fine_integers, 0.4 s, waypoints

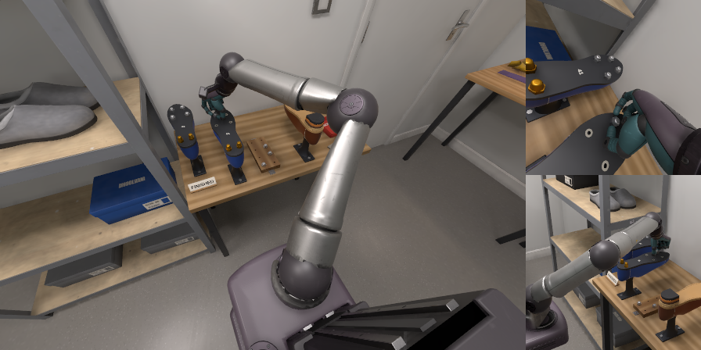R 659 32 166, -1 -2 -100, 87 49 -2, 12, tips 18 28 106, 19 66 108, 7 43 64, -9 41 57, -22 40 52. Base. Camera 10 122 626, 56 -25 -79, -40 -91 0
65945,3199,16608,-15891,-27090,295,1168,1759,2803,10593,1892,6592,10754,655,4348,6435,-908,4141,5676,-2182,3977,5222,0,0,0

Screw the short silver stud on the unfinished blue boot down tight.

66069,3065,16641,-7455,-30541,15,451,1759,3253,10593,1790,5970,10816,655,4348,7435,-1008,4041,6576,-2082,3877,5922,7,-10,-2
